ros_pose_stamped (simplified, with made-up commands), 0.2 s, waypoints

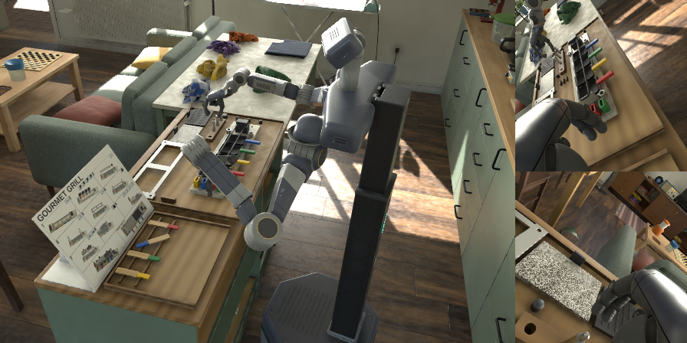R 701 -305 120, 9 1 -100, 98 17 9, 36, tips 14 21 124, 24 73 126, 7 72 126, -10 40 66, -21 39 60. L 362 308 231, -1 0 -100, -26 97 0, 66, tips 15 -6 125, 24 -88 126, 6 -87 125, -10 -40 66, -21 -39 59. Base. Camera -255 1375 1154, 32 -75 -58, -91 -41 3
right_pose: {position: {x: 0.7006, y: -0.3053, z: 0.1199}, orientation: {x: 0.645, y: 0.763, z: 0.033, w: 0.028}}
right_gripper: {position: 0.0362}
right_thumb: {thumb_x: 0.0145, thumb_y: 0.0212, thumb_z: 0.1243}
right_index: {index_x: 0.0237, index_y: 0.0727, index_z: 0.1260}
right_middle: {middle_x: 0.0066, middle_y: 0.0722, middle_z: 0.1256}
right_ring: {ring_x: -0.0096, ring_y: 0.0399, ring_z: 0.0662}
right_little: {little_x: -0.0210, little_y: 0.0388, little_z: 0.0597}
left_pose: {position: {x: 0.3619, y: 0.3083, z: 0.2313}, orientation: {x: 0.132, y: -0.991, z: 0.000, w: 0.003}}
left_gripper: {position: 0.0664}
left_thumb: {thumb_x: 0.0146, thumb_y: -0.0060, thumb_z: 0.1245}
left_index: {index_x: 0.0238, index_y: -0.0875, index_z: 0.1257}
left_middle: {middle_x: 0.0061, middle_y: -0.0873, middle_z: 0.1254}
left_ring: {ring_x: -0.0098, ring_y: -0.0401, ring_z: 0.0661}
left_little: {little_x: -0.0210, little_y: -0.0388, little_z: 0.0593}
base: {forward: 0.0000, left: 0.0000, turn_left: 0.000}

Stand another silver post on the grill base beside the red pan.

right_pose: {position: {x: 0.6994, y: -0.3044, z: 0.1018}, orientation: {x: 0.645, y: 0.763, z: 0.033, w: 0.028}}
right_gripper: {position: 0.0252}
right_thumb: {thumb_x: 0.0155, thumb_y: 0.0256, thumb_z: 0.1243}
right_index: {index_x: 0.0237, index_y: 0.0663, index_z: 0.1259}
right_middle: {middle_x: 0.0066, middle_y: 0.0667, middle_z: 0.1256}
right_ring: {ring_x: -0.0096, ring_y: 0.0399, ring_z: 0.0661}
right_little: {little_x: -0.0212, little_y: 0.0393, little_z: 0.0593}
left_pose: {position: {x: 0.3621, y: 0.3089, z: 0.2312}, orientation: {x: 0.134, y: -0.991, z: 0.000, w: 0.002}}
left_thumb: {thumb_x: 0.0148, thumb_y: -0.0052, thumb_z: 0.1245}
left_index: {index_x: 0.0237, index_y: -0.0877, index_z: 0.1257}
left_middle: {middle_x: 0.0060, middle_y: -0.0868, middle_z: 0.1253}
left_ring: {ring_x: -0.0099, ring_y: -0.0404, ring_z: 0.0657}
left_little: {little_x: -0.0208, little_y: -0.0388, little_z: 0.0593}
base: {forward: -0.0005, left: 0.0000, turn_left: 0.000}
